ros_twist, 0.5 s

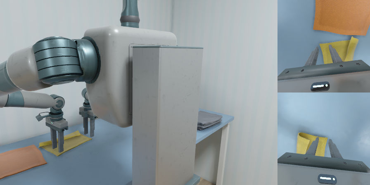R 586 -136 40, 5 1 -100, -98 -19 -5, 44. L 539 84 40, 5 1 -100, 98 19 5, 46. Base. Camera -443 455 563, 69 -69 -22, -71 -71 1

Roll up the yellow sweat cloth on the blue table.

right_twist: {linear: {x: 0.001, y: 0.003, z: -0.022}, angular: {x: 0.00, y: 0.00, z: 0.00}}
right_gripper: {position: 0.044}
left_twist: {linear: {x: 0.000, y: 0.004, z: -0.020}, angular: {x: 0.00, y: 0.00, z: 0.00}}
left_gripper: {position: 0.046}
cmd_vel: {linear: {x: 0.000, y: 0.000}, angular: {z: 0.000}}
